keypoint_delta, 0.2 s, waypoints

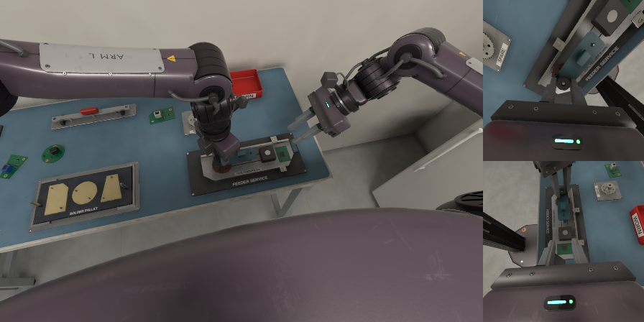R 139 489 334, -67 72 -15, -22 0 98, 32. L -58 542 294, 0 100 0, 68 0 -73, 27. Base. Head -14 62. Camera 610, 0 89 46, 100 0 0

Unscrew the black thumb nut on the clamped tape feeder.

R500500500 L501500499486499528513499473 B500500500
